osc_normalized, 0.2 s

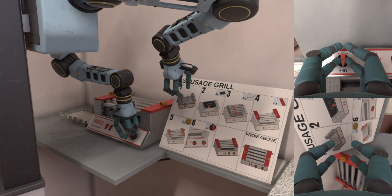R 453 -64 241, 51 23 -83, -82 -17 -55, 33, tips 19 -24 131, 19 25 131, -19 25 131, -19 -25 131. L 301 70 60, 9 3 -100, -24 97 1, 3, tips 19 10 130, 19 -9 129, -19 -12 131, -19 12 131. Base. Camera -187 -763 445, 56 79 -24, 82 -58 -1

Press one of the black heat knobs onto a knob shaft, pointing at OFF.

[0.000, 0.000, 0.000, 0.000, 0.000, 0.000, 0.41, 0.000, 0.000, 0.000, 0.000, 0.000, 0.000, 0.000, 0.000, 0.000, 0.000, 0.000, 0.000, 0.000, 0.000, 0.000, 0.000, 0.000, 0.000, 0.39, 0.000, 0.063, 0.001, 0.000, -0.068, 0.003, 0.000, -0.068, 0.003, 0.000, 0.061, 0.002, 0.000, 0.000, 0.000]
